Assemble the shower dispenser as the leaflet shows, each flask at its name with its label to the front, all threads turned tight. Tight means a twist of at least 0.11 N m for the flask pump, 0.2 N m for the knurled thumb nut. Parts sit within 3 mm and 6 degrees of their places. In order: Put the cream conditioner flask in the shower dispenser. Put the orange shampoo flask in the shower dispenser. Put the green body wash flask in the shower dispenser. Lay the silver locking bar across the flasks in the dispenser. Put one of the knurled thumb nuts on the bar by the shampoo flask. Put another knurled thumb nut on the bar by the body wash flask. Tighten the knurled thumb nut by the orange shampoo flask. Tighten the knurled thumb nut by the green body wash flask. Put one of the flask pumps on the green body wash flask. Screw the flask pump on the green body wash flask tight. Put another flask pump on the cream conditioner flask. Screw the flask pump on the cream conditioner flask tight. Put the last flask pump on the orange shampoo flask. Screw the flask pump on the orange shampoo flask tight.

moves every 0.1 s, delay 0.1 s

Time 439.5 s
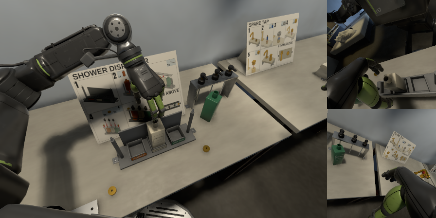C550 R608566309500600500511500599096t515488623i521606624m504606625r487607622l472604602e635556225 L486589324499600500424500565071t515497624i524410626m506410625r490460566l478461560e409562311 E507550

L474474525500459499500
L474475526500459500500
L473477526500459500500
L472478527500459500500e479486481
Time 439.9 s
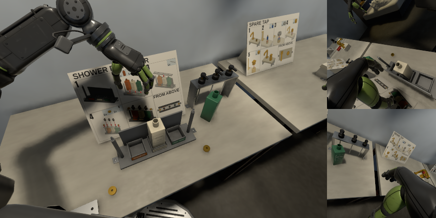C550 R608566309500600500511500599096t515488623i521606624m504606625r487607622l472604602e635556225 L475578336499600500400499508071t515497624i524410626m506410625r490460566l478461560e395555302 E507550

L472478527500459500500e483486483
L472479528501459500500e488485486
L471482528501459500500
L471481527501459500500
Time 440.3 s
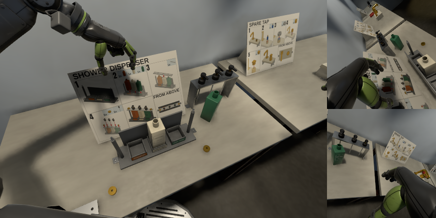C550 R608566309500600500511500599096t515488623i521606624m504606625r487607622l472604602e635556225 L463569349500600500415500447071t515497624i524410626m506410625r490460566l478461560e388549294 E507550

L471482528500459500500
L470485529500459500500
L470488529500459501500
L469492529500459501500
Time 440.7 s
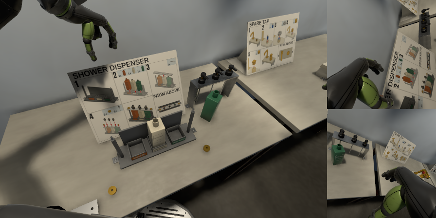C550 R608566309500600500511500599096t515488623i521606624m504606625r487607622l472604602e635555225 L450561362501600500462500408071t515497624i524410626m506410625r490460566l478461560e387544293 E507550

L468498528500459501500e510490509
L468507527500458501500e511492510
L470517523500458501500
L472527519500459501500
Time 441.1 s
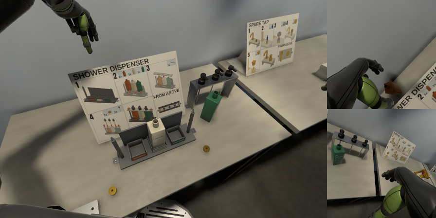C550 R608567309500600501511499599096t515488623i521606624m504606625r487607622l472604602e635557225 L436563374501600500524499403071t515497624i524410626m506410625r490460566l478461560e391541296 E507550

L475533515500459501500
L478536512500459501500
L480538510500459501500e522510519
L481539508500459501500e525510520
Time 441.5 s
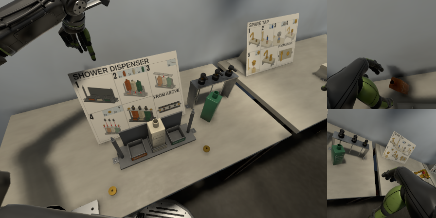C550 R608567309500600500511500599096t515488623i521606624m504606625r487607622l472604602e635557225 L425578381501600500576499435071t515497624i524410626m506410625r490460566l478461560e398545303 E507550

L483536507500462501500
L485532505500466500500
L488524503500474500500
L492515502500483500500
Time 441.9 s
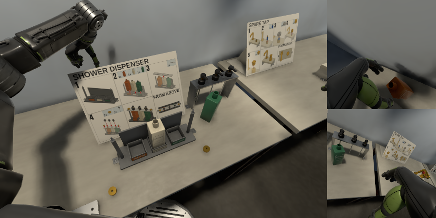C550 R608567308500600500511500599096t515488623i521606624m504606625r487607622l472604602e635557225 L418593384501600500599499485071t515497624i524410626m506410625r490460566l478461560e408550310 E507550

L496507500500492500500
hold
hold
hold
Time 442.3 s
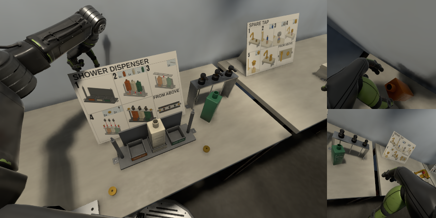C550 R608567308500600500511500599096t515488623i521606624m504606625r487607622l472604602e635557225 L416596384501600500600499496071t515497624i524410626m506410625r490460566l478461560e412552312 E507550

L500510498500499500500
L501521497500497501500
L501528498
L500530499501499500500
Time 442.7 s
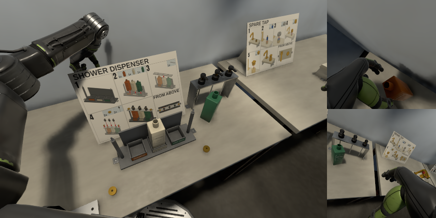C550 R608567309500600500511500599096t515488623i521606624m504606625r487607622l472604602e635557225 L417603384500600499600500498071t515497624i524410626m506410625r490460566l478461560e412555312 E507550

L499527499e501510501
L499522498
L499512498
L499503499
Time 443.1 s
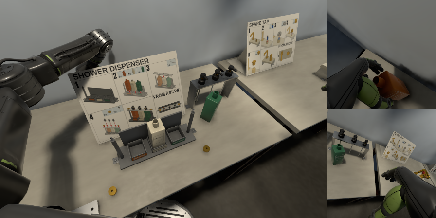C550 R608567308500600500511500599096t515488623i521606624m504606625r487607622l472604602e635557225 L417614383500600500600500499071t515497624i524410626m506410625r490460566l478461560e412560312 E507550

hold
hold
Lt500494500i500505500m500506500
Lt500488500i500511500m500512500
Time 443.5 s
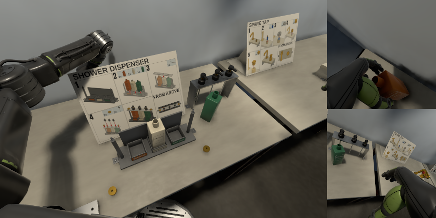C550 R608567308500600500511500599096t515488623i521606624m504606625r487607622l472604602e635557225 L417614384500600500600500499071t515497624i524410626m506410625r490460566l478461560e412560312 E507550

Lt500488500i500511500m500512500
Lt500489500i500511500m500512500
Lt500491500i500505500m500505500
Lt500501500i500501500m500501500
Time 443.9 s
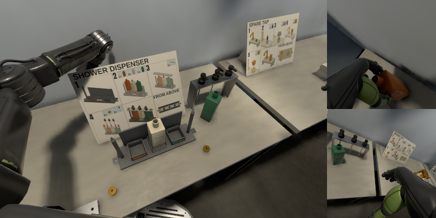C550 R608567308500600500511500599096t515488623i521606624m504606625r487607622l472604602e635557225 L417614384500600500600500499048t515486625i524423626m506423626r490460566l478461560e412560312 E507550

Lt501488498i499505499m500506498r500500499l501500499
Lt502475495i499512498m500512496r500500497l501500497
Lt502466492i499516497m499516495
Lt502468492r500500497l501500497
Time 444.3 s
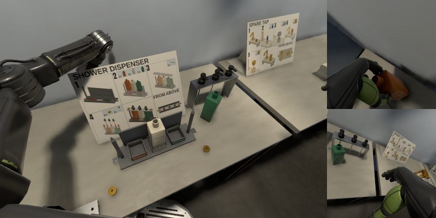C550 R608567308500600500511500599096t515488623i521606624m504606625r487607622l472604602e635557225 L417614384500600500600500499046t516485624i524423626m507423625r490460564l479461558e412560312 E507550

Lt502466491i498518496m499518495r500500497l501500497
hold
Lt502467491r500500497l500500498
L499497499t502469492i499516497m500516495l500500498
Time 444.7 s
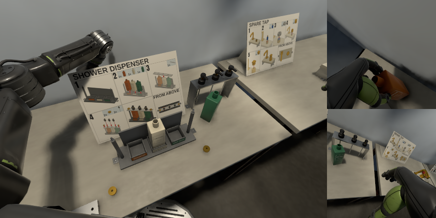C550 R608567308500600500511500599096t515488623i521606624m504606625r487607622l472604602e635557225 L417614384500600500600500499046t515485625i523424625m506424625r490460561l479461555e412560312 E507550

L499488498500501500500t502471493r500499497
L498479497500502500500t502472493i499515497m500515495l500499498
L491477493500504500500t501473494i499514497m500514496
L482480488499507499500t501474494r499499498l500499499
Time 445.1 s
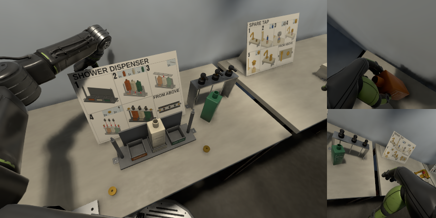C550 R608567308500600500511500599096t515488623i521606624m504606625r487607622l472604602e635557225 L416608383500600500600500496046t515485624i524424625m507424625r490459558l479460552e411558312 E507550

L470485483500509499500l500499499
L461490479500510500500i498513498r500499499
L455491476500511500500
L456491475500512500500t502473494r500498499l500499500e460495463
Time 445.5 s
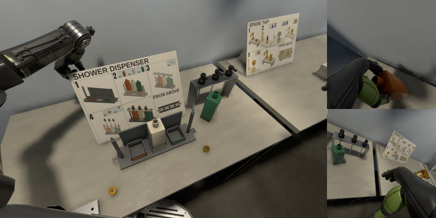C550 R608567308500600500511500599096t515488623i521606624m504606625r487607622l472604602e635557225 L403603375500600500598500482046t515485624i524424625m507424625r490458556l478459551e397556303 E507550

L461491471500515500500e463494457
L468491466499519500500
L483493459499523500500
L500493455500526499500
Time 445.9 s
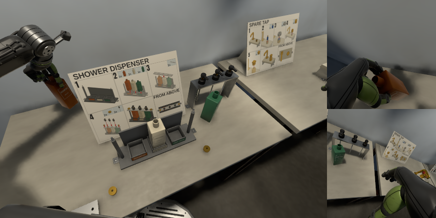C550 R608567309500600500511500599096t515488623i521606624m504606625r487607622l472604602e635557225 L387599362500600499591500458046t515485624i523424626m507424625r490457556l478458551e380554284 E507550

L513496454500528499500
L521497455500528500500
L524498456500528500500
L524498459499526499500
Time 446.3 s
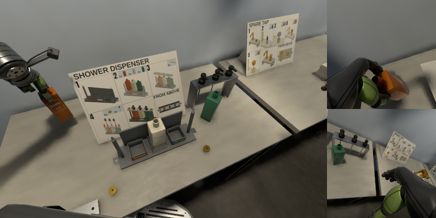C550 R608566309500600500511500599096t515488623i521606624m504606625r487607622l472604602e635557225 L393598342499600500565501424046t515485624i523424626m507424625r490457556l478458551e370555260 E507550

L519498467499521499500
L514499476499516499500
L507500488500508499500
L502500497500502499500
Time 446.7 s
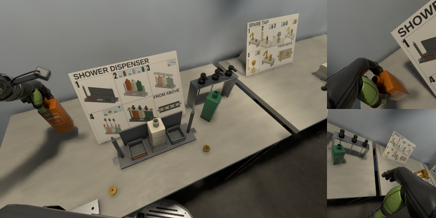C550 R608566309500600500511500599096t515488623i521606624m504606625r487607622l472604602e635557226 L401597330500600500540500409046t515485624i523424626m507424625r490457556l478458551e368555244 E507550

hold
hold
hold
hold
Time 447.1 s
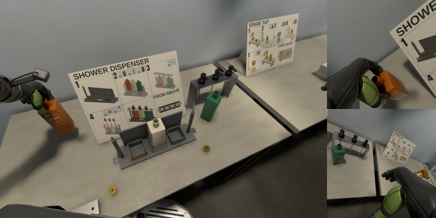C550 R608567309500600500511500599096t515488623i521606624m504606625r487607622l472604602e635557225 L401597329500600500540500408046t515485624i523424626m507424625r490457556l478458551e368555242 E507550

Lt503473494m499514496 B499499503
B496496513
B492491528
B489486542
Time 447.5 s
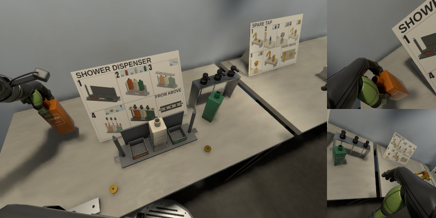C550 R608566309500600500511500599096t515488623i521606624m504606625r487607622l472604602e635557224 L401598329500600500540500408046t516485624i523424626m506424625r490457556l478458551e368555244 E507550

B486482553
B483479563
B482478569
B482477571
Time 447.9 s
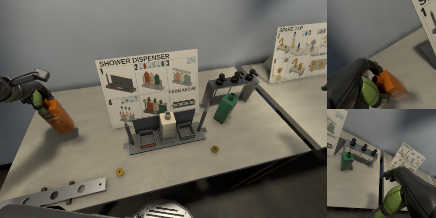C550 R608566309500600501511499599096t515488623i521606624m504606625r487607622l472604602e634557223 L401597329500600500540500408046t516485624i523424626m506424625r490457556l478458551e367555247 E507550

L500499500 B481476572
B482477569
B484480562
B486483553
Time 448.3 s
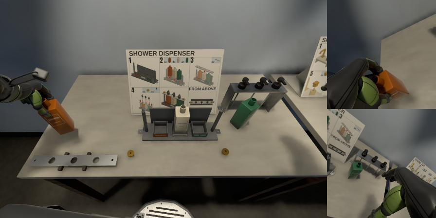C550 R608566309500600500511500599096t515488623i521606624m504606625r487607622l472604602e634556224 L401597330500600500540500408046t516485624i523424626m506424625r490457556l478458551e367555247 E507550

B489487541
B492491529
B496495514
hold
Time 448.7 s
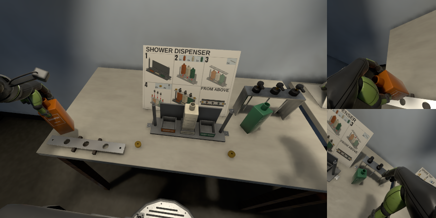C550 R608567309500600501511499599096t515488623i521606624m504606625r487607622l472604602e635556226 L401597330500600500540500408046t516485624i523424626m506424625r490457556l478458551e367555244 E507550

hold
hold
hold
Lt501473494i500513497
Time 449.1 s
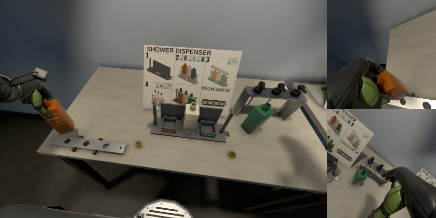C550 R608566309500600500511500599096t515488623i521606624m504606625r487607622l472604602e635557225 L401597329500600500540500408046t516485624i523424626m506424625r490457556l478458551e368555242 E507550

hold
hold
hold
L510501507
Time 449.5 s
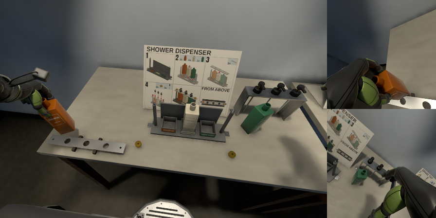C550 R608566309500600500511500599096t515488623i521606624m504606625r487607622l472604602e635557226 L401597329500600500540500408046t515485624i524424625m507424625r490457556l478458551e368555243 E507550

L522503514500501500500
L534505520500504500500
L543506522500506500500
L550506519500507500500
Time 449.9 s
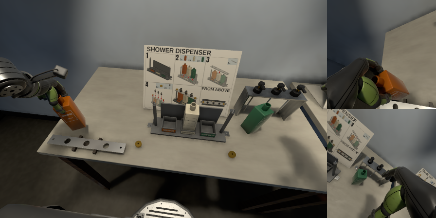C550 R608566309500600501511499599096t515488623i521606624m504606625r487607622l472604602e635557226 L412599336500600500536500407046t515485624i524424625m507424625r490457556l478458551e369555253 E507550

L553504513500507500500
L554501505501507500500
L555499497501507500500e520499543
L555497490500508500500e523497541
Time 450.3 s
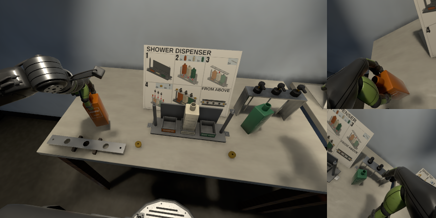C550 R608567309500600500511500599096t515488623i521606624m504606625r487607622l472604602e635557225 L436601341500600500526500404046t515485624i524424625m507424625r490457556l478458551e375556274 E507550

L553495485500508500500e525498539
L551495480500507500500e528499538
L550493478500507500500e532497537
L550492477500508500500e537495537
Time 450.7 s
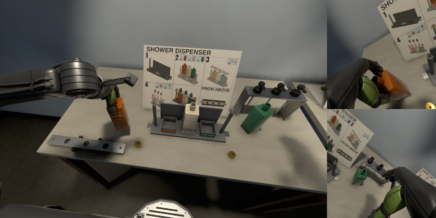C550 R608567309500600500511500599096t515488623i521606624m504606625r487607622l472604602e635557225 L459600334500600500515500401046t515485624i525424625m507424625r490457556l478458551e385555292 E507550

L550493478500508500500e541495536
L551494480500507500500e548494535
L552494484500507500500
L552497494500507500500
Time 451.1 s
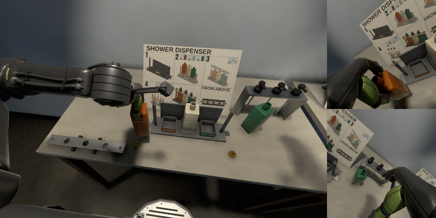C550 R608566309500600500511500599096t515488623i521606624m504606625r487607622l472604602e635555225 L482596325500600500504500400046t515485624i525424625m507424625r490457556l478458551e404551308 E507550

L549500507500507499500
L540505523499507499500
L529507534500507499500e518504506
L516508534501506499500e509504503
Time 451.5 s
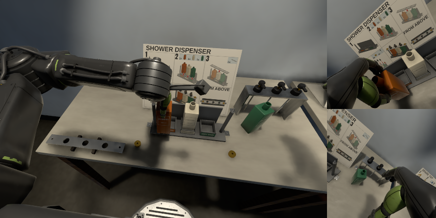C550 R608566309500600500511500599096t515488623i521606624m504606625r487607622l472604602e634555225 L502597331500600499493499400046t515485624i525424625m507424625r490457556l478458551e422552317 E507550

L506506527501504499500e502504501
L501504515e500503499
hold
hold
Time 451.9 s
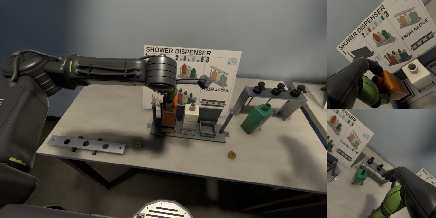C550 R608567308500600500511500599096t515488623i521606624m504606625r487607622l472604602e635557225 L506601341500600500488500401046t515485624i525424625m507424625r490457556l478458551e425554317 E507550

hold
hold
hold
Lt503472494i498513498
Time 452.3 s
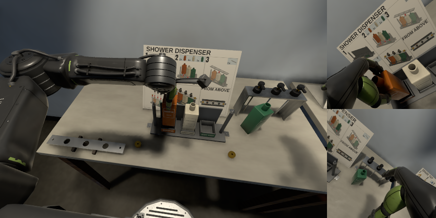C550 R608567309500600500511500599096t515488623i521606624m504606625r487607622l472604602e635557225 L506601341500600500489500401046t515485624i525424625m507424625r490457556l478458551e425554318 E507550

L498500499
hold
hold
hold
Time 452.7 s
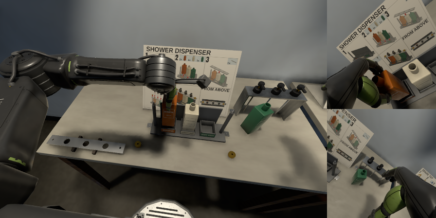C550 R608567309500600500511500599096t515488623i521606624m504606625r487607622l472604602e635557225 L506601341500600500489500401046t516485624i524424625m506424625r490457556l478458551e425555318 E507550

L499499499
L500502499500501500500
L500504498
L500504498
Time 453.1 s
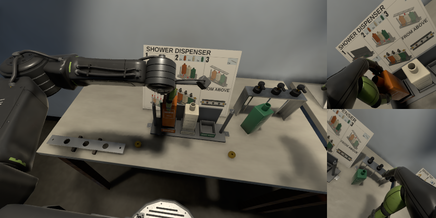C550 R608567309500600500511500599096t515488623i521606624m504606625r487607622l472604602e635557225 L506602341500600500488500401046t516485624i524424625m506424625r490457556l478458551e425555318 E507550

L500504499
L499505499
L499505499
L499504499
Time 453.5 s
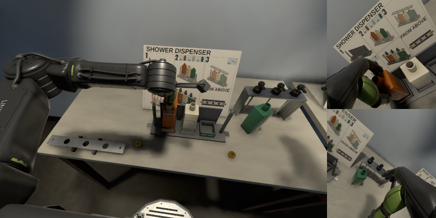C550 R608567309500600500511500599096t515488623i521606624m504606625r487607622l472604602e635557225 L506604341500600500488500401046t516485624i524424625m506424625r490457556l478458551e425556318 E507550

L499504499
L499504499t501472494
L499504499
L499504499
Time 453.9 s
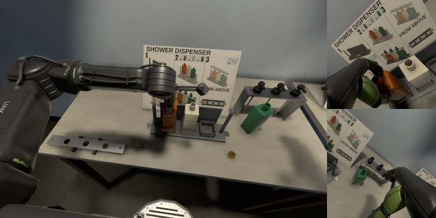C550 R608567309500600500511500599096t515488623i521606624m504606625r487607622l472604602e635557225 L506607341500600500488500401046t516485624i524424625m506424625r490457556l478458551e425558318 E507550

L498505499
L498505499
L499504499
L499504499
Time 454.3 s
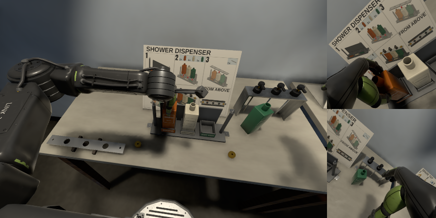C550 R608567309500600500511500599096t515488623i521606624m504606625r487607622l472604602e635557225 L506609341500600500488500401046t516485624i524424625m506424625r490457556l478458551e425559317 E507550

L499505499
L499505500
L499504500
L499504499
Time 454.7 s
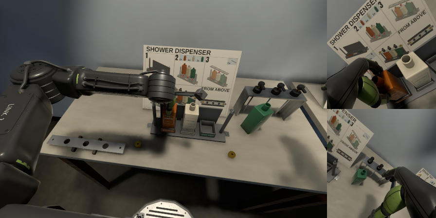C550 R608567309500600500511500599096t515488623i521606624m504606625r487607622l472604602e635557225 L506611341500600500488500401046t515485624i524424625m506424625r490457556l478458551e425561318 E507550

L499499499
hold
hold
hold
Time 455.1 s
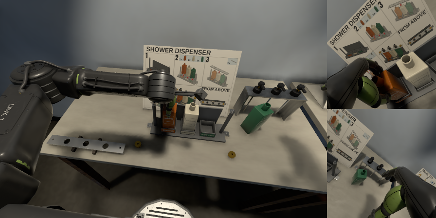C550 R608567309500600500511500599096t515488623i521606624m504606625r487607622l472604602e635556225 L506611341500600500488500401046t515485624i524424625m506424625r490457556l478458551e425561317 E507550

hold
hold
Lt501482497i499509499m500509498
Lt500496500i500502500m500502500
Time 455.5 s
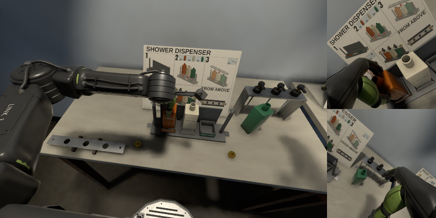C550 R608567309500600500511500599096t515488623i521606624m504606625r487607622l472604602e635556225 L506611341500600500488500401046t515485624i524424625m506424625r490457556l478458551e425561317 E507550

Lt500502500i500498500m500499500
Lt500503500i500496500m500496500
Lt500505500i500493500m500493500r500501501l500500501
Lt500507500i500492500m500491500r500502504l501502503
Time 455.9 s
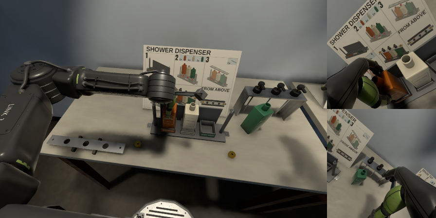C550 R608567309500600500511500599096t515488623i521606624m504606625r487607622l472604602e635557225 L506611341500600500488500401052t515489625i524421626m506421626r490457556l478458551e425561317 E507550

Lt500504500m500494500r500501503l501502505
Lt500501500r500502506l500501503
Lr500501504l500500502
Lr500500504l500500502
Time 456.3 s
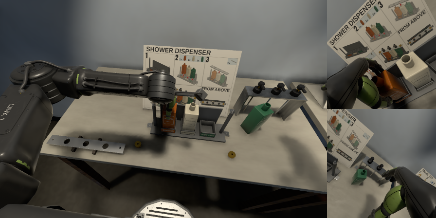C550 R608567309500600500511500599096t515488623i521606624m504606625r487607622l472604602e635557225 L506611341500600500488500401064t515493625i524414626m507414626r490459561l478460555e425561317 E507550

Lr500500502
Lr500500502l500500502
Lr500500502
Lr500500502l501500502
